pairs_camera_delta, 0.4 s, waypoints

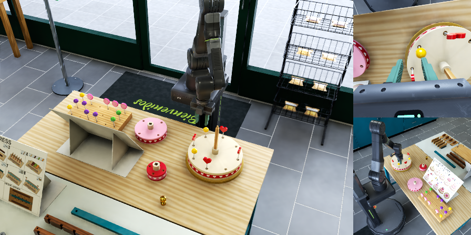R 125 20 1780, 0 77 64, 89 29 -34, 40. Base. Camera 1346, -1 -76 -65

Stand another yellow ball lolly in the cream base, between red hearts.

position x=-144 y=-28 z=+32 rotation rx=+0.1 ry=+2.3 rz=+1.7 | base forward=+0 left=+0 turn_left=+0.0
